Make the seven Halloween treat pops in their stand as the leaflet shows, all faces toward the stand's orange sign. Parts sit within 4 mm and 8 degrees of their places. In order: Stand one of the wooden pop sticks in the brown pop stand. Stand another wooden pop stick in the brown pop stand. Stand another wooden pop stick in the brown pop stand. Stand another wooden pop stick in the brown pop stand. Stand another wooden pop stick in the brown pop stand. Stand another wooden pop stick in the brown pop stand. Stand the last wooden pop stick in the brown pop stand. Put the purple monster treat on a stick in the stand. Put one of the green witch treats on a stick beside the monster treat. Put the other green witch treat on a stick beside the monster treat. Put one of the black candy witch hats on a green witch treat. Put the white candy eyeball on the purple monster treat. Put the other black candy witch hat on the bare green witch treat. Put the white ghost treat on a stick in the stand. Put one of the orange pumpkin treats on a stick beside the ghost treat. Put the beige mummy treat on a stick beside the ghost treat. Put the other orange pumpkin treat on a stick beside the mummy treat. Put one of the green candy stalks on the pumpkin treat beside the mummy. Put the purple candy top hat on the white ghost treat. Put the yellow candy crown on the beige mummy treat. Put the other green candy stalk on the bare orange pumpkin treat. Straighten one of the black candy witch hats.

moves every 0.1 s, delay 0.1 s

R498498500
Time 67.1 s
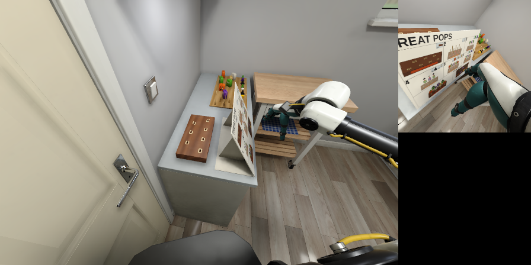C545 R577602361500600500479500598096t515488623i521606624m504606625r487607622l472604602e623561267 E489544

R498495500e500494499
R498488500e501473499
R499479500e502458498
R499475500e501451499
R498477500e500455500
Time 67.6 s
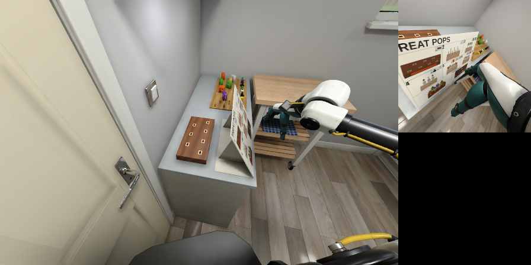C545 R576601361500600500479500598096t515488623i521606624m504606625r487607622l472604602e623556268 E489544

R498485500e499466500
Re500486501
R499499501
hold
hold
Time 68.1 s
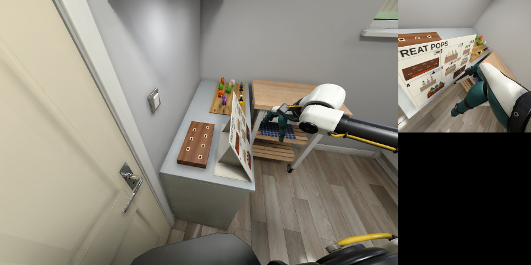C544 R576604363500600500479500598096t515488623i521606624m504606625r487607622l472604602e622548269 E489544

hold
hold
B500499501
B499498502
B498495504
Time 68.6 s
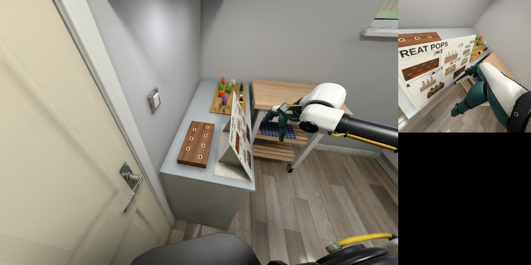C544 R576603363500600500479500598096t515488623i521606624m504606625r487607622l472604602e623548269 E489544

B497493505
B496491507
B495489509
B495487511
B494485512
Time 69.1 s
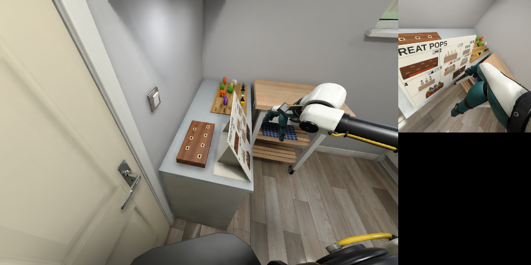C544 R576603363500600500479500598096t515488623i521606624m504606625r487607622l472604602e622548269 E489544

B493482514
B492480516
B491479517
B491477518
B490475520
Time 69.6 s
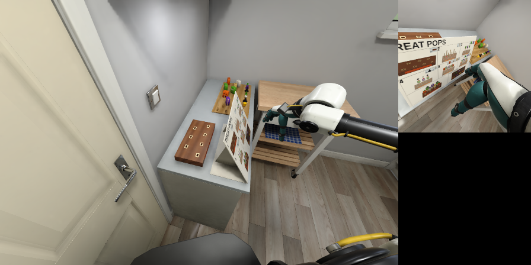C544 R576603363500600500479500598096t515488623i521606624m504606625r487607622l472604602e621548268 E489544

B490473521
B489471523
B488470524
B487469525
B487468526
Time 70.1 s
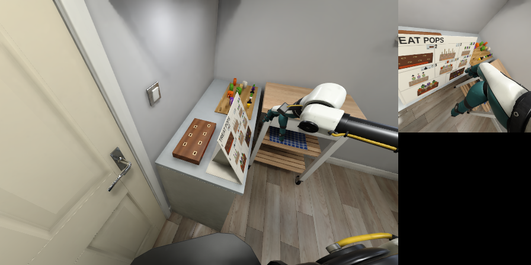C544 R576603363500600500479500598096t515488623i521606624m504606625r487607622l472604602e621548268 E489544

B487466527
B487464528
B486462530
B485462531
B485461531
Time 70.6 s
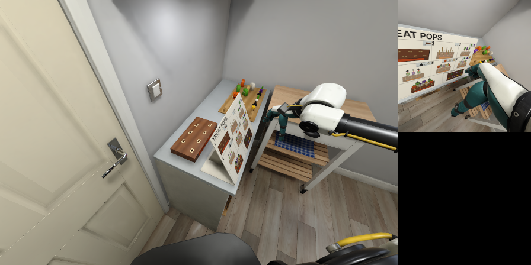C544 R576603363500600500479500598096t515488623i521606624m504606625r487607622l472604602e621548268 E489544

B485460531
B484459532
B484459533
B484458534
B484458534
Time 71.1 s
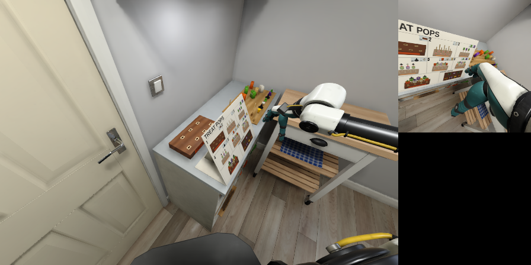C544 R576603363500600500479500598096t515488623i521606624m504606625r487607622l472604602e620548268 E489544

B483457534
B483457534
B484456535
B484457535
B483457534
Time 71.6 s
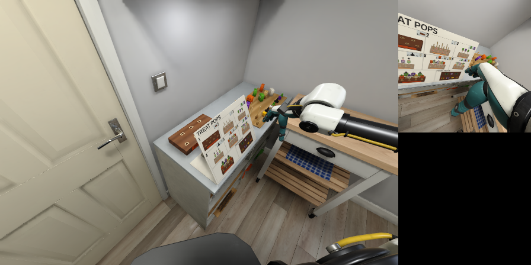C544 R576603363500600500479500598096t515488623i521606624m504606625r487607622l472604602e620548268 E489544

B483457534
B484457534
B484458534
B484458533
B484459533
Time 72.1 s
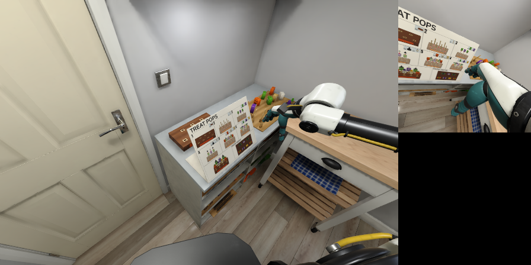C544 R576603363500600500479500598096t515488623i521606624m504606625r487607622l472604602e620548268 E489544

B485460532
B485460532
B485461530
B485462530
B486464529
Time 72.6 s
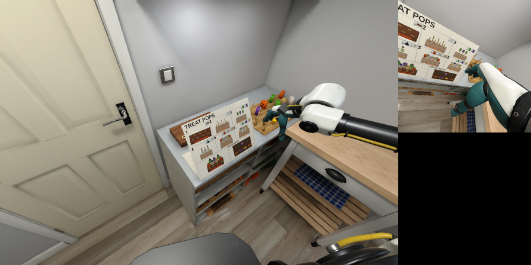C544 R576603363500600500479500598096t515488623i521606624m504606625r487607622l472604602e621548268 E489544

B486465528
B487466527
B488467526
B488469525
B488471524
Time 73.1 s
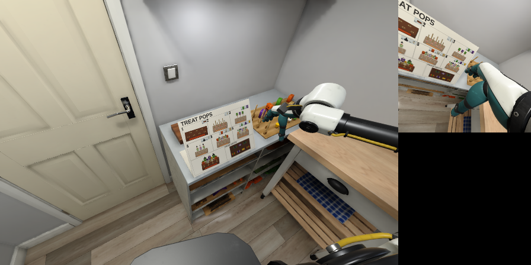C544 R576603363500600500479500598096t515488623i521606624m504606625r487607622l472604602e621548268 E489544

B489472523
B490473521
B490475519
B491478518
B492480517
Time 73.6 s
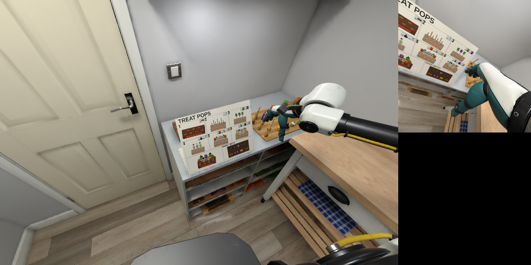C544 R576603363500600500479500598096t515488623i521606624m504606625r487607622l472604602e621548268 E489544

B492481515
B493483513
B494485512
B495487510
B496490508
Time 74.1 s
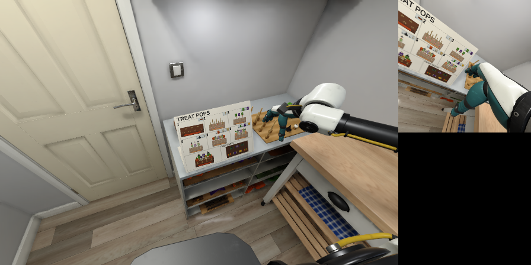C544 R576603363500600500479500598096t515488623i521606624m504606625r487607622l472604602e621548269 E489544

B497492507
B497494505
B498496503
hold
B502496501
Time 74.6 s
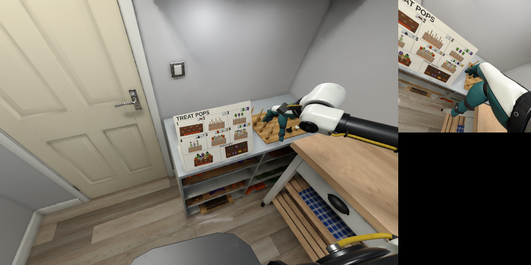C544 R576603363500600500479500598096t515488623i521606624m504606625r487607622l472604602e622548269 E489544

B509489500
B517480500
B524472500
B530464500
B536457500
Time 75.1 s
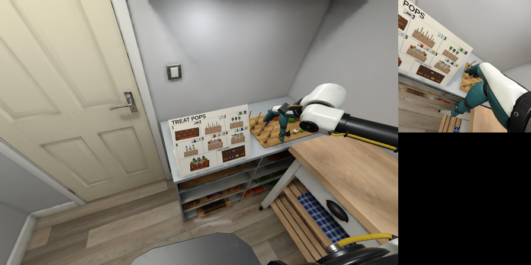C544 R577603363500600500479500598096t515488623i521606624m504606625r487607622l472604602e623548270 E489544

B539453500
B541451500
B542450500
B540452500
B537456500
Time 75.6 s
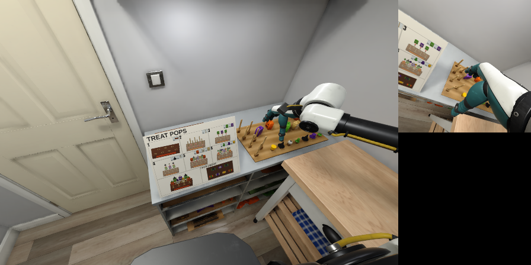C544 R576603363500600500479500598096t515488623i521606624m504606625r487607622l472604602e620548266 E489544

B533461500
B527468500
B520476500
B512485500
hold
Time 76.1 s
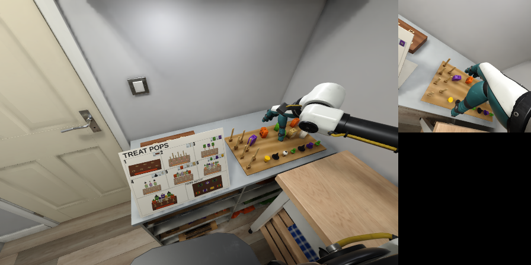C545 R575603362500600499479501598096t515488623i521606624m504606625r487607622l472604602e620548266 E489544

hold
hold
hold
hold
hold
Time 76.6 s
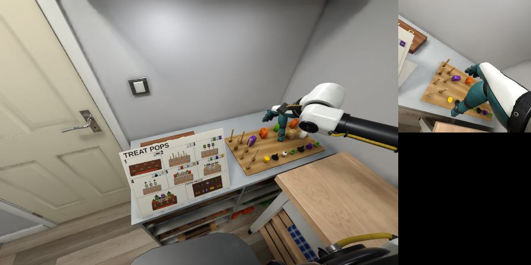C544 R576603363500600500479500598096t515488623i521606624m504606625r487607622l472604602e623548269 E489544

hold
hold
hold
E497498
E482484
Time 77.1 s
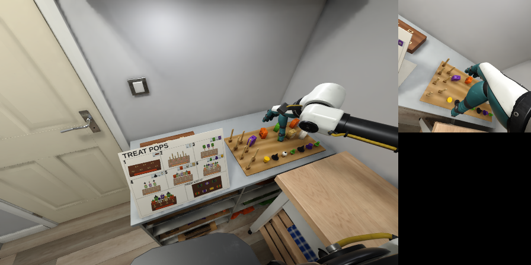C544 R576603363500600500479500598096t515488623i521606624m504606625r487607622l472604602e622548269 E489544

E462466
E450455
E458462
hold
hold
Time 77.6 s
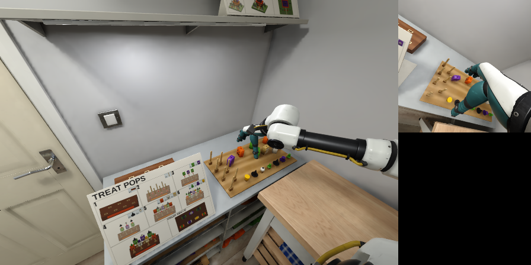C535 R550607373500600500461500592096t515488623i521606624m504606625r487607622l472604602e613552289 E478534

hold
hold
R499499500
hold
hold
hold
